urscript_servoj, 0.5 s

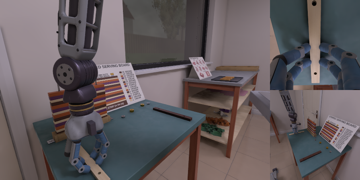R joints -14 53 112 0 15 121, 665 118 855, -1 0 -100, -30 -95 0, 16, tips 19 -16 146, 18 16 146, -18 16 145, -18 -16 146. Torso joints 558. Base. Camera 385 331 1132, 48 -85 -23, -87 -49 -4
servoj([-0.2414, 0.9301, 1.9619, 0.0024, 0.2570, 2.1110])
rq_move(222)
set_thumb([0.019, -0.016, 0.146])
set_index([0.018, 0.016, 0.146])
set_middle([-0.018, 0.016, 0.145])
set_ring([-0.018, -0.016, 0.146])
set_torso([0.558])
set_base([0.000, 0.000, 0.0000])

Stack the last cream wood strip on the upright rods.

servoj([-0.1816, 0.7598, 1.9538, -0.0025, 0.4313, 1.7466])
rq_move(252)
set_thumb([0.019, 0.001, 0.139])
set_index([0.018, -0.008, 0.134])
set_middle([-0.018, -0.008, 0.135])
set_ring([-0.018, 0.008, 0.134])
set_base([0.000, 0.000, -0.0001])
